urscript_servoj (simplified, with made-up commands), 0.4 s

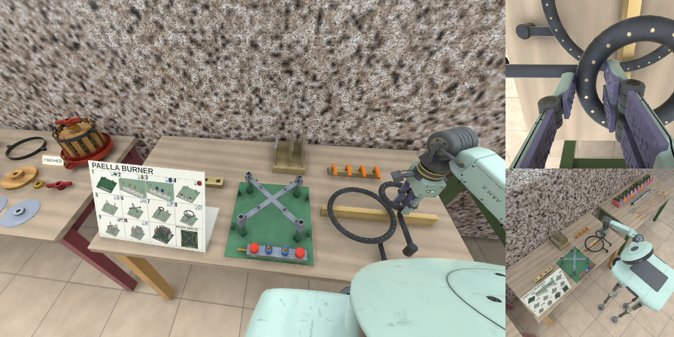R joints 90 111 -72 109 -65 99 -67, 596 -216 193, 0 -1 -100, 100 2 0, 27. Torso joints 611. Base. Camera 131 168 785, 68 13 -72, 15 -99 -3
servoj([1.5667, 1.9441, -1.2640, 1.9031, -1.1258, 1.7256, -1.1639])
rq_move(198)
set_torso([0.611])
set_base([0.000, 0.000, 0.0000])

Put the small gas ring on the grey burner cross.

servoj([1.4385, 1.9774, -1.1997, 2.0175, -1.0459, 1.7073, -0.9007])
rq_move(255)
